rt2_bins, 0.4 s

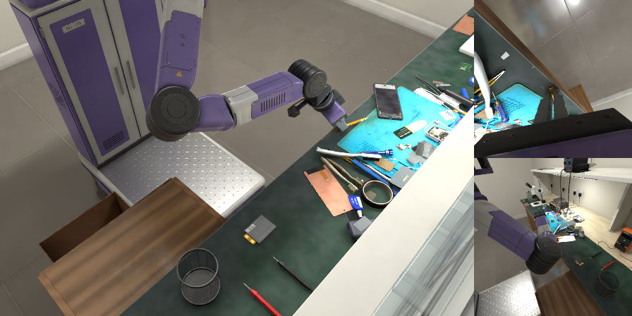R 671 197 17, 21 54 -82, -93 37 0, 6. Camera 1025 -599 809, -46 47 -75, 72 70 0

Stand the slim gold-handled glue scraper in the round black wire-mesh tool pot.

0 129 107 181 99 127 140 254
